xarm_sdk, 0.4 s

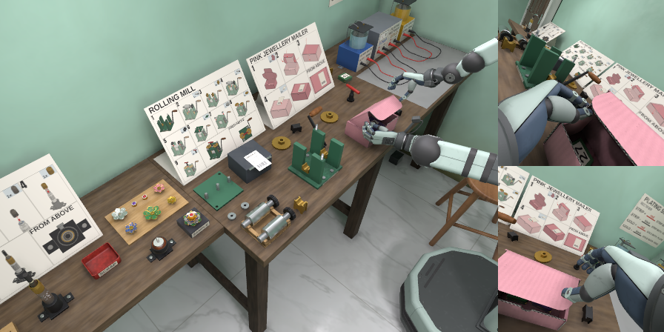R 615 -63 176, 33 33 -88, 92 -32 22, 51, tips 13 8 105, 18 71 105, 3 71 105, -11 71 102. L 632 75 100, 93 -38 -6, -38 -93 1, 0, tips 13 -34 105, 17 -44 106, 3 -46 105, -10 -45 102. Base. Camera 200 1129 996, 49 -48 -72, -72 -70 -2
right.set_servo_cartesian([615.4, -62.9, 176.1, 166.1, -24.3, 76.8])
right.set_gripper_position(533)
right.move_thumb(12.6, 7.8, 104.6)
right.move_index(17.8, 70.8, 105.5)
right.move_middle(2.9, 71.2, 104.8)
right.move_ring(-10.7, 71.3, 102.4)
left.set_servo_cartesian([632.4, 75.4, 100.3, 169.3, -86.5, -11.4])
left.set_gripper_position(0)
left.move_thumb(12.9, -33.7, 105.1)
left.move_index(17.0, -44.3, 105.9)
left.move_middle(3.0, -45.6, 105.0)
left.move_ring(-10.2, -45.1, 102.1)
base.move(0.0, 0.0, 0.0)

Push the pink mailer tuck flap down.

right.set_servo_cartesian([630.9, -42.2, 176.1, 171.6, -9.7, 83.2])
right.set_gripper_position(537)
right.move_thumb(12.6, 7.6, 104.6)
right.move_index(17.8, 71.0, 105.5)
right.move_middle(2.9, 71.4, 104.8)
right.move_ring(-10.7, 71.8, 102.3)
left.set_servo_cartesian([632.9, 75.2, 98.8, 169.6, -86.3, -11.8])
left.move_thumb(13.8, -48.2, 100.3)
left.move_index(16.5, -36.1, 102.9)
left.move_middle(3.4, -42.7, 103.7)
left.move_ring(-10.0, -43.2, 101.3)
base.move(0.1, 0.1, 0.0)
